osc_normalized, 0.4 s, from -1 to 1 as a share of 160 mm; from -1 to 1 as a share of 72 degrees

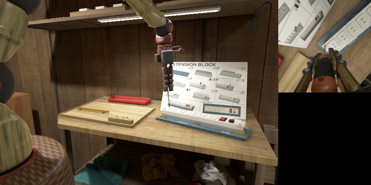R 731 -41 958, 11 -1 -99, -61 -79 -6, 27. Base. Camera -48 -530 1130, 74 64 -21, 65 -76 -2

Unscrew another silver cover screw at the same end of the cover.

[-0.004, -0.007, 0.049, -0.015, 0.002, 0.139, 1.00, 0.000, 0.000, 0.000]
